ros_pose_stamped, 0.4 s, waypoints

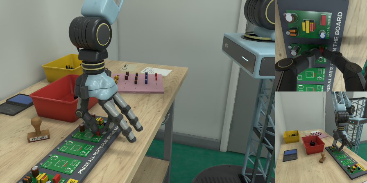R 639 316 42, -1 0 -100, -95 30 1, 1, tips 0 -13 175, 30 115 165, 0 11 178, -30 115 165. Camera 507 962 431, 2 -92 -39, -100 -2 0
pose: {position: {x: 0.6392, y: 0.3155, z: 0.0419}, orientation: {x: 0.590, y: -0.807, z: -0.005, w: 0.004}}
gripper: {position: 0.0013}
thumb: {thumb_x: 0.0000, thumb_y: -0.0132, thumb_z: 0.1749}
index: {index_x: 0.0303, index_y: 0.1150, index_z: 0.1651}
middle: {middle_x: 0.0000, middle_y: 0.0114, middle_z: 0.1777}
ring: {ring_x: -0.0303, ring_y: 0.1153, ring_z: 0.1645}

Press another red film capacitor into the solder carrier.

pose: {position: {x: 0.6395, y: 0.3156, z: 0.0414}, orientation: {x: 0.590, y: -0.807, z: -0.005, w: 0.005}}
gripper: {position: 0.0000}
thumb: {thumb_x: 0.0000, thumb_y: 0.0073, thumb_z: 0.1650}
index: {index_x: 0.0303, index_y: 0.1060, index_z: 0.1711}
middle: {middle_x: 0.0000, middle_y: -0.0213, middle_z: 0.1594}
ring: {ring_x: -0.0303, ring_y: 0.1024, ring_z: 0.1732}
